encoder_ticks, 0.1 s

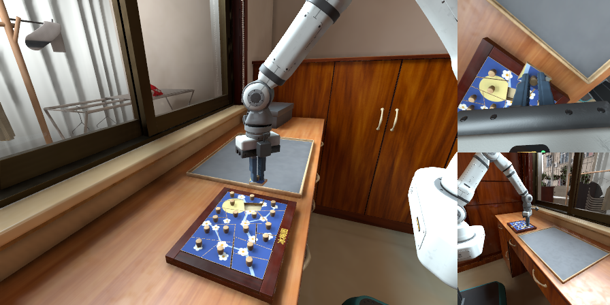R joints -16 32 112 -1 37 54, 534 136 74, 0 -1 -100, -60 -80 1, 11. Torso joints 485. Camera 289 633 369, 53 -76 -37, -83 -56 -3
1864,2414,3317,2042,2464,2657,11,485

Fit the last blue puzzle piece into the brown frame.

1797,2417,3316,2053,2463,2588,0,485
